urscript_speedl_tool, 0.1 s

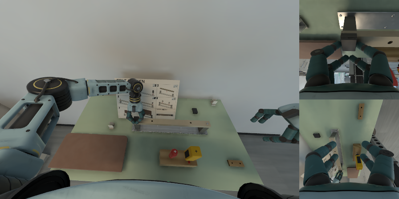R 440 369 151, -17 99 1, -5 0 -100, 58, tips 18 -37 130, 19 37 131, -19 37 131, -19 -37 131. L -85 551 281, -4 91 -41, 100 2 -7, 31, tips 18 23 130, 19 -25 132, -19 -8 127, -19 8 127. Base. Camera 680, 0 78 63, 100 0 0

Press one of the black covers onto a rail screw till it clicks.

speedl(in_tool([0.000, 0.000, 0.000, 0.00, 0.00, 0.00]), a=5) # right
rq_move(122) # right
set_thumb([0.000, 0.000, 0.000]) # right
set_index([0.000, 0.000, 0.000]) # right
set_middle([0.000, 0.000, 0.000]) # right
set_ring([0.000, 0.000, 0.000]) # right
speedl(in_tool([0.000, 0.000, 0.000, 0.00, 0.00, 0.00]), a=5) # left
rq_move(160) # left
set_thumb([0.009, 0.016, 0.008]) # left
set_index([0.000, 0.000, 0.000]) # left
set_middle([0.000, -0.088, 0.030]) # left
set_ring([0.000, 0.078, 0.030]) # left
set_base([0.000, 0.000, 0.00])
